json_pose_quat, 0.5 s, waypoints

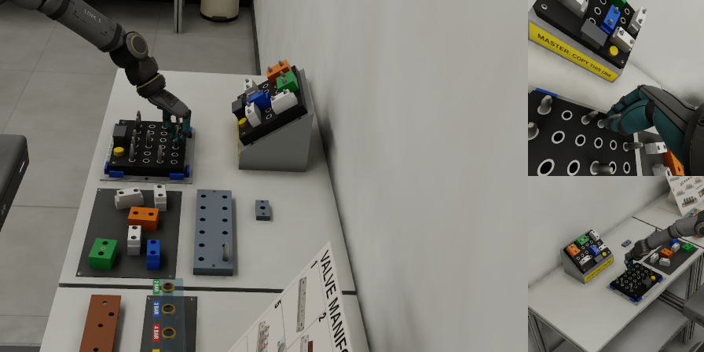R 505 168 61, 1 7 -100, 91 -42 -2, 2, tips 12 32 105, 18 48 106, 3 46 105. Base. Camera 568 -1222 880, 8 83 -55, 100 -5 8
{"arm": {"position": [0.505, 0.168, 0.061], "rotation": [0.026, -0.843, -0.537, -0.020], "gripper": 0.002, "thumb": [0.012, 0.032, 0.105], "index": [0.018, 0.048, 0.106], "middle": [0.003, 0.046, 0.105]}, "base": [0.000, 0.000, 0.000]}

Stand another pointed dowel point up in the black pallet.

{"arm": {"position": [0.503, 0.172, 0.053], "rotation": [-0.011, -0.843, -0.537, -0.021], "gripper": 0.000, "thumb": [0.013, 0.037, 0.103], "index": [0.017, 0.043, 0.104], "middle": [0.003, 0.045, 0.105]}, "base": [0.000, 0.000, -0.001]}
